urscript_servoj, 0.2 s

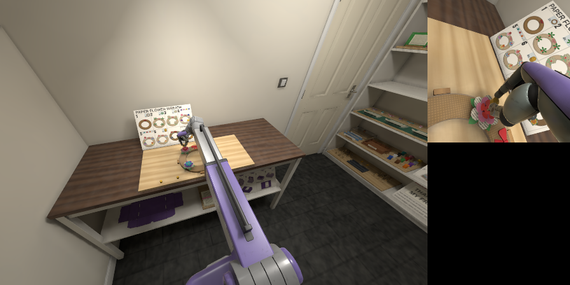R joints 4 95 217 27 -69 -48, 819 37 108, 0 0 -100, 77 64 0, 0, tips 15 37 122, 16 63 122, 6 35 81, -8 30 73, -18 31 66. Torso joints 593. Base. Camera 36 138 735, 72 -30 -62, -38 -92 0
servoj([0.0683, 1.6653, 0.217, 0.4673, -1.2032, -0.8298])
rq_move(255)
set_thumb([0.015, 0.037, 0.122])
set_index([0.016, 0.063, 0.122])
set_middle([0.006, 0.035, 0.081])
set_ring([-0.008, 0.030, 0.073])
set_little([-0.018, 0.031, 0.066])
set_torso([0.593])
set_base([0.000, 0.000, 0.0000])

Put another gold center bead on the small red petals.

servoj([0.0803, 1.6675, 0.221, 0.4689, -1.2093, -0.8395])
set_thumb([0.015, 0.039, 0.121])
set_index([0.016, 0.062, 0.122])
set_ring([-0.008, 0.030, 0.072])
set_little([-0.017, 0.031, 0.067])
set_base([0.000, 0.000, -0.0001])
